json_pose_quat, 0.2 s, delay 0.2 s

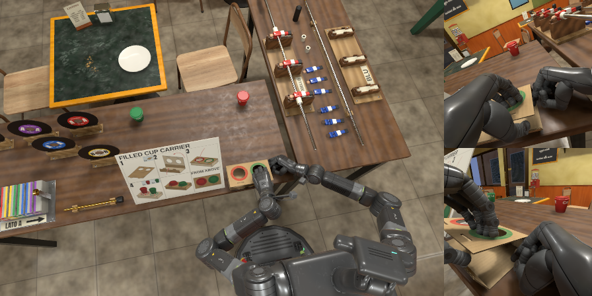R 474 28 11, 1 75 -66, 88 30 36, 0, tips 21 44 80, 17 48 124, 6 43 75, -10 40 66, -22 39 60. L 423 55 65, 30 -26 -92, -95 -15 -27, 36, tips 15 -22 124, 21 -72 125, 4 -73 125, -13 -72 121, -27 -75 109. Base. Camera 120 331 1357, 35 -7 -93, -19 -98 1
{"right": {"position": [0.474, 0.028, 0.011], "rotation": [0.208, -0.471, -0.780, -0.355], "gripper": 0.000, "thumb": [0.021, 0.044, 0.080], "index": [0.017, 0.048, 0.124], "middle": [0.006, 0.043, 0.075], "ring": [-0.010, 0.040, 0.066], "little": [-0.022, 0.039, 0.060]}, "left": {"position": [0.423, 0.055, 0.065], "rotation": [0.004, -0.731, 0.652, -0.201], "gripper": 0.036, "thumb": [0.015, -0.022, 0.124], "index": [0.021, -0.072, 0.125], "middle": [0.004, -0.073, 0.125], "ring": [-0.013, -0.072, 0.121], "little": [-0.027, -0.075, 0.109]}, "base": [0.000, 0.000, 0.000]}

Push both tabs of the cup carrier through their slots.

{"right": {"position": [0.473, 0.029, 0.004], "rotation": [0.208, -0.473, -0.781, -0.350], "index": [0.016, 0.049, 0.124]}, "left": {"position": [0.412, 0.059, 0.064], "rotation": [0.014, -0.725, 0.656, -0.211], "gripper": 0.034, "middle": [0.005, -0.070, 0.125], "ring": [-0.013, -0.071, 0.121]}}
